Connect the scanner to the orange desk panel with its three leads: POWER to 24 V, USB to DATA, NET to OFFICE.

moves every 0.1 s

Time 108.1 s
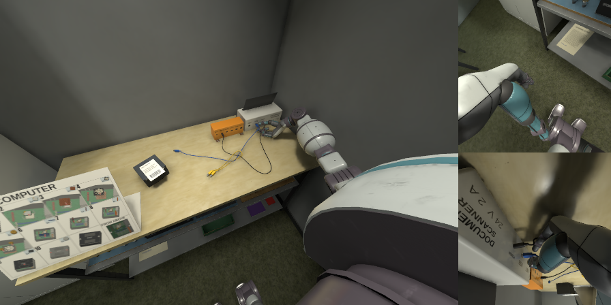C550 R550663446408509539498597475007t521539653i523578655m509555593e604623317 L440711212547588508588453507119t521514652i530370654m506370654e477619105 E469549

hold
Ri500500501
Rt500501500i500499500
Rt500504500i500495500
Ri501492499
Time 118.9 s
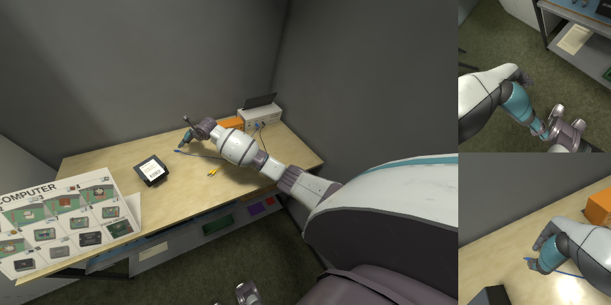C550 R431659403426565481507535593011t521536653i523581655m508554593e563632324 L440711212547588508588453507119t521514652i530370654m506370654e477619105 E469549

R499503500504500499500e502500499
R496508498511500499500e502505493
R493513496516500499500e501511486
R492516495518500499500e499515482
R491516495518500499500e496516480
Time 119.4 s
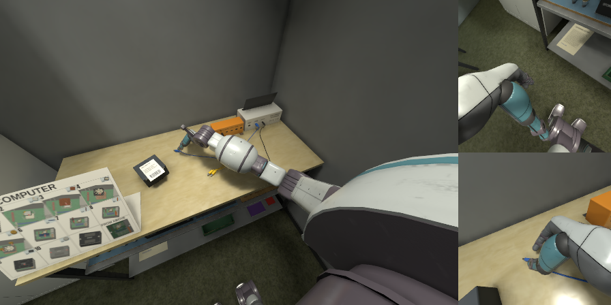C550 R429663402428569493507517598011t521536653i523581655m508554593e564635320 L440711212547588508588453507119t521514652i530370654m506370654e477619105 E469549

R490519496517500499500e493516479
R490519497513501500500e490514482
R491518499e490509488
R494513500e492505494
R497507500500500500500e496502498
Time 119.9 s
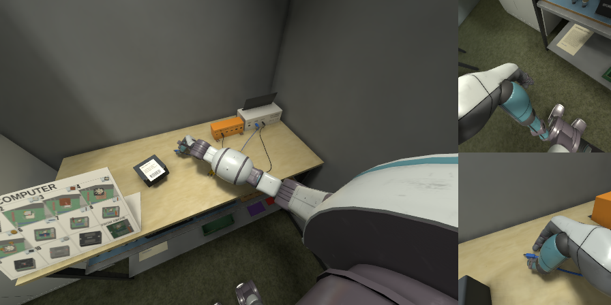C550 R425671402428569506507500600011t523536653i523581655m508554593e560640314 L440711212547588508588453506119t521514652i530370654m506370654e477619105 E469549

hold
R499505500i500499500
Rt498504499i501493498m500500498
Rt499510498i502488497m501499496
R500503498t499511497i502488497
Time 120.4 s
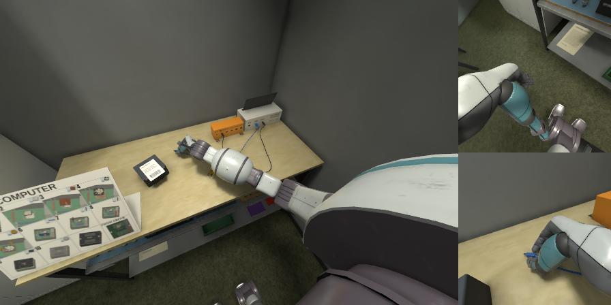C550 R425671402428569505507500600002t525541652i524572653m509554590e560640314 L440711212547588508588453507119t521514652i530370654m506370654e477619105 E469549

R501501498t498506499i501495499m500500496
R502500498t497504499i500498500m500500496
Ri500497499m500500496
R501500500t498504499i501495499m500500496
R500499500t498504499m500500496
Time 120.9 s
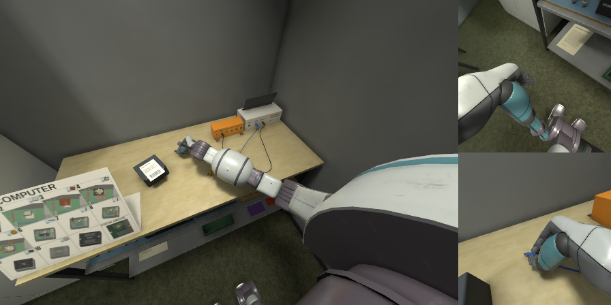C550 R425671401428570505507500600000t524544651i525570653m509554584e561641313 L440711212547588508588453507119t521514652i530370654m506370654e477619105 E469549

R500497500i501495499m500500496
R501493500t499502500i500498500m500500496
R503488500t499499501i499501501m500501497
R504484500i499500500m500502499
R505478500t501501500i500499500
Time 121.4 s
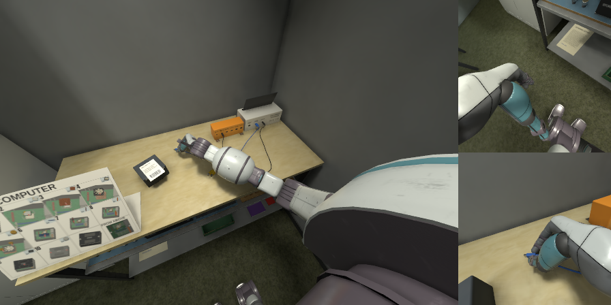C550 R426666401428570505507500600000t522543652i524571654m509555580e562640314 L440711212547588508588453507119t521514652i530370654m506370654e477619105 E469549

R505474500t501503500i500498500m500501501
R504481500m500500501
Rm500500501
Rt501503499i501496499
R499500500m500500501
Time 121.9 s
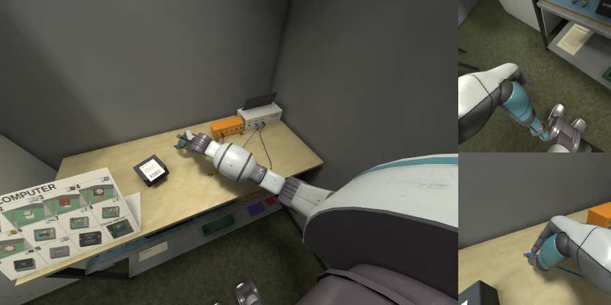C550 R428660401428570505507500600000t523544653i525570654m509555581e563639315 L440711212547588508588453507119t521514652i530370654m506370654e477619105 E469549

hold
hold
Ri500497499
R501500500
R507498501497502502500t501504499i500496499e506498501
R515496502493505504500
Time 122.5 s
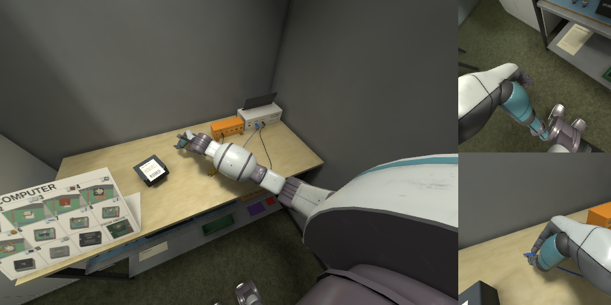C550 R428660401428570505507500600000t524544652i524570654m509555582e564639315 L440711212547588508588453507119t521514652i530370654m506370654e478619105 E469549

R527496504489507507500
R534498505487509508500
R535499505486510509500m500500499
R529499503485510509500e517502491
R526500503485510509500e515501493
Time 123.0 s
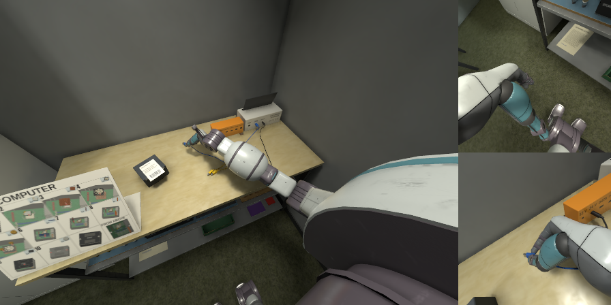C550 R442658403420559503521525595000t524544652i524570654m509555581e573640311 L440711212547588508588453507119t521514652i530370654m506370654e477619105 E469549

R524499504486510508500m500500499e512502492
R524501503486509508500
R523500503486509509500
R523500503485510509500
R522500503485510509500
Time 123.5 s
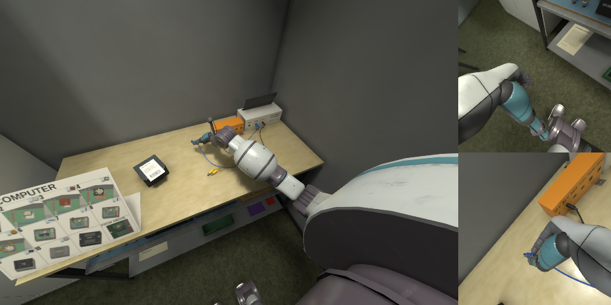C550 R454657404412547504530551581000t524544652i524570654m509555580e578642306 L440711212547588508588453507119t521514652i530370654m506370654e477619105 E469549

R522500503486510508500
R522501503486510508500
R522500504486510508500e507502493
R522501505486510509500
R523501506486509509500
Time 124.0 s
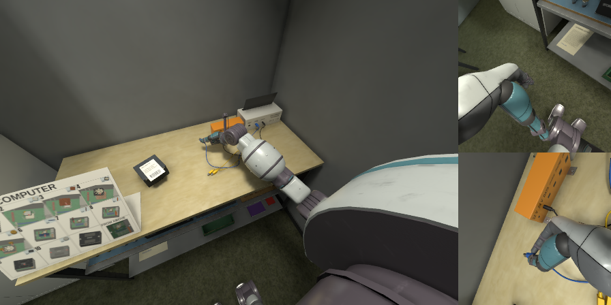C550 R465656406407535510533573559000t524544652i524570654m509555580e581643302 L440711212547588508588453507119t521514652i530370654m506370654e478619105 E469549

R522501505485509509500
R522500506486510508500
R522501506486510508500
R523501507486510509500
R523502507486510509500
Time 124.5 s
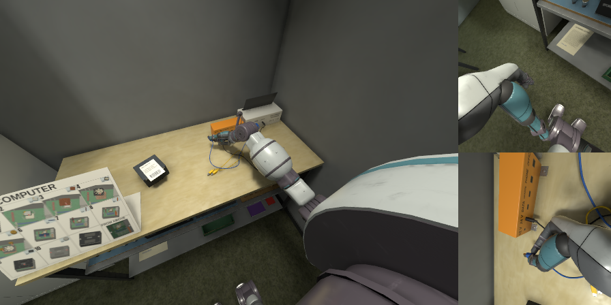C550 R475656410405524518530588536000t524544652i524570654m509555580e582645298 L440711212547588508588453507119t521514652i530370654m506370654e478619105 E469549

R524503508486510509500t501505499i501495498
R525503509486510509500t501506499i501494498m500500499
R526503511486510509500t501505499i501495498
R527504512486510509500t501506498i501494498e503499499
R531507514486510509500t501508498i501493498
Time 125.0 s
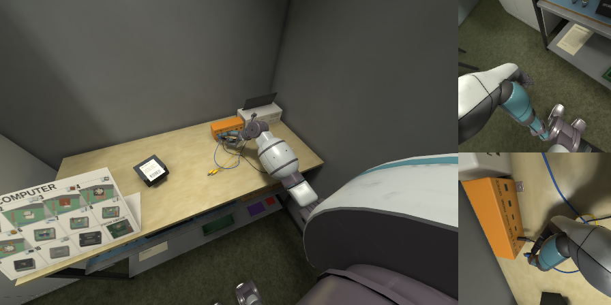C550 R489657415406514531517598506000t524544653i525569654m509555579e582646295 L440711212547588508588453507119t521514652i530370654m506370654e477619105 E469549

R535509516486509508500t501509497i501492497
R530511515489507507500t501510497i501490497
R520509513492505505500m500501499
R509507507496503502500t501510497
Rt498507498i501494498
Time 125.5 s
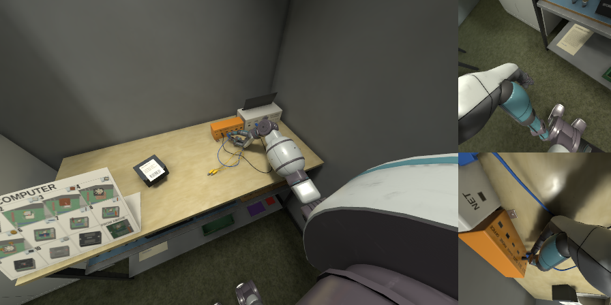C550 R502661422409510540506599488000t524545653i525569654m509556579e583645296 L440711212547588508588453507119t521514652i530370654m506370654e477619105 E469549

Rt498504499i501497499
Rt498504499m500499501
hold
Ri500496499m500499502
hold
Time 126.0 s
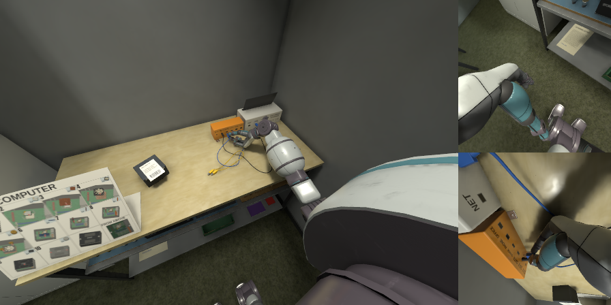C550 R502662422409511540506599488000t522545653i525570655m509555579e583645296 L440711212547588508588453507119t521514652i530370654m506370654e477619105 E469549

R500501504
R499504510
R499505512
R499504507
hold
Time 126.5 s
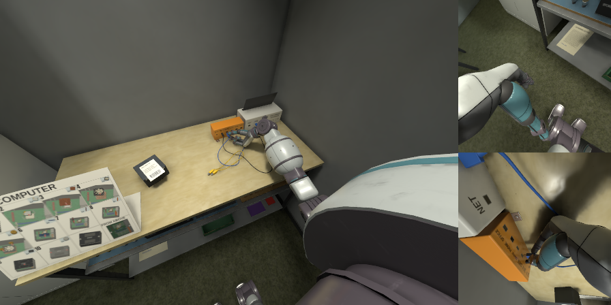C550 R502663425409511540506599488000t522545653i524570655m509555580e581644299 L440711212547588508588453507119t521514652i530370654m506370654e477619105 E469549

R500499500
hold
R500500501
R500501503
R499500505
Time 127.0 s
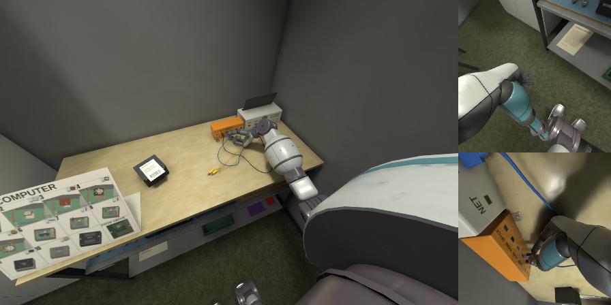C550 R502663426409511540506599488000t522545653i524570655m509555580e581644299 L440711212547588508588453507119t521514652i530370654m506370654e477619105 E469549

R499500505
R499500504
R499500502
Rt501506499i501494498
Rt501507498i501493497m500501499
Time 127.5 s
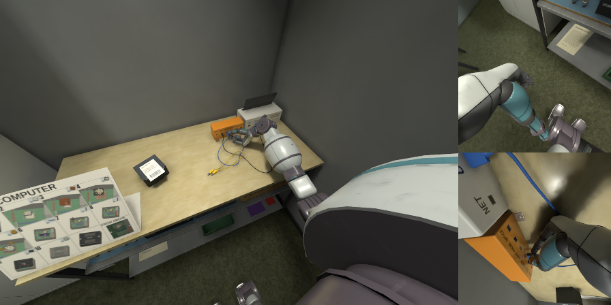C550 R501663428409511540506599488000t521545653i524570655m509555580e580644301 L440711212547588508588453507119t521514652i530370654m506370654e477619105 E469549

Rt501508498i501491497
Rt502509497i502490497
R499500501t502511497i502488497m500500499
R498500502i502488496
R498500503
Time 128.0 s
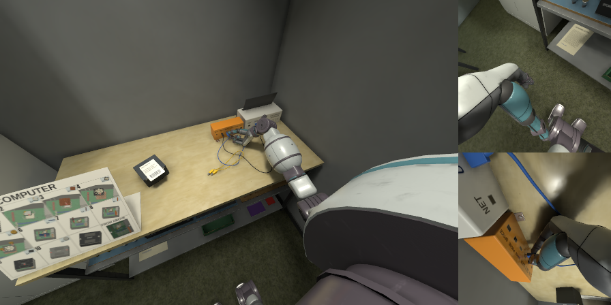C550 R501663428409511540506599488000t521546652i525570655m509556579e580644301 L440711212547588508588453507119t521514652i530370654m506370654e477619105 E469549

Rt502511497i502487496
hold
hold
hold
R497500503499501502500
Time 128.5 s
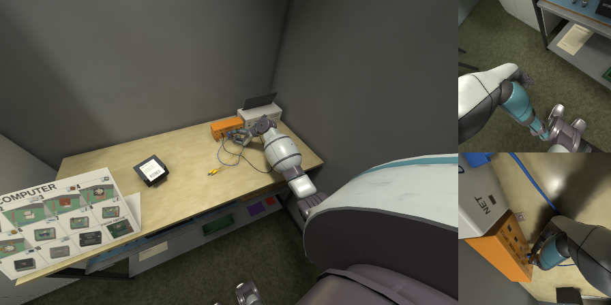C550 R501663428409511540506599488000t520546653i524570655m509556579e580644301 L440711212547588508588453507119t521514652i530370654m506370654e477619105 E469549

R497500503498501503500
R497500503
hold
R498499502500500501500
hold
